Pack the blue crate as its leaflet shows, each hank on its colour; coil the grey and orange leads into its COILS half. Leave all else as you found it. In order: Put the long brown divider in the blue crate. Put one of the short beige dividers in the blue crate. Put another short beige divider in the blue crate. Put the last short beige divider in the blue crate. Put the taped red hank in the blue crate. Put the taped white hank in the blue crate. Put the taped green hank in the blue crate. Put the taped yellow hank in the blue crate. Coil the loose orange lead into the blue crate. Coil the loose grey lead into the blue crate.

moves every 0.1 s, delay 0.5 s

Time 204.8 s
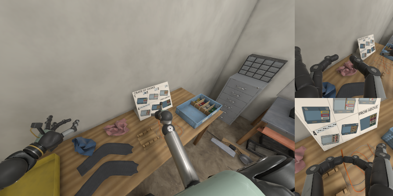C540 R519662385488570570599503514000t500490629i523588640m500505631r477586642e549645261 L400609326518521596598500481028t500524645i523397629m500478647r477398629e390627190

hold
hold
hold
hold
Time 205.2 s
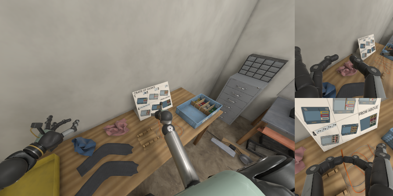C540 R519663385488570570599503514000t500490629i523588640m500505631r477586642e550645261 L401609326518521596598500481028t500524645i523397629m500478647r477398629e390627189

R511477499520498503500e502502471
R520455500539497506500e511502449
R525444498546497507500
R526440500546498507500
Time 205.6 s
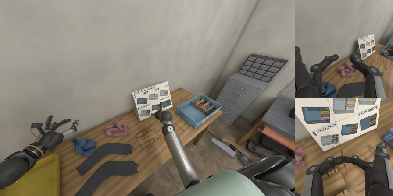C540 R519663385488570570599503514000t500490629i523588640m500505631r477586642e550645261 L401609326518521596598500481028t500524645i523397629m500478647r477398629e390627190

R529437502538501506500
R529436504524504504500
R530435505517505502500
R530435504515505502500
